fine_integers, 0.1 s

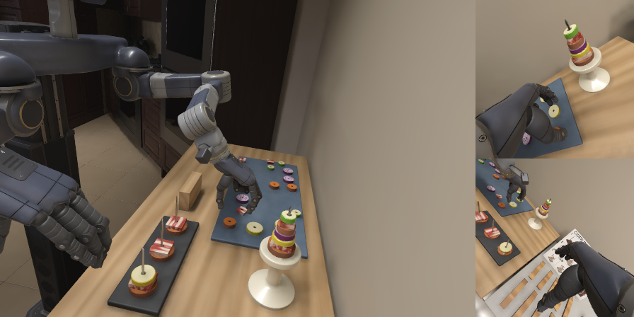R 443 -433 273, -1 1 -100, 88 48 0, 96, tips 15 -12 123, 21 106 124, 4 106 125, -13 107 122, -28 104 102. L 568 -39 132, 0 0 -100, -95 -32 0, 57, tips 15 -11 125, 24 -83 126, 6 -83 125, -10 -40 66, -21 -39 59. Base. Camera 717 -625 542, -24 88 -42, 94 32 12
44266,-43314,27305,-15990,-26953,-44,9600,1495,-1204,12306,2111,10564,12424,395,10632,12533,-1254,10668,12163,-2814,10436,10223,56775,-3854,13179,25505,-18271,40,5699,1497,-1073,12461,2394,-8276,12570,639,-8268,12543,-964,-4009,6574,-2098,-3889,5923,0,0,0

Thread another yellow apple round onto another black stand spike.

44272,-43322,27284,-15994,-26956,-30,9600,1492,-1200,12307,2112,10562,12425,393,10631,12533,-1256,10666,12164,-2815,10434,10224,59107,265,10892,25528,-18269,46,5692,1495,-1106,12460,2400,-8295,12571,635,-8280,12542,-966,-4017,6527,-2079,-3889,5938,-8,-6,0
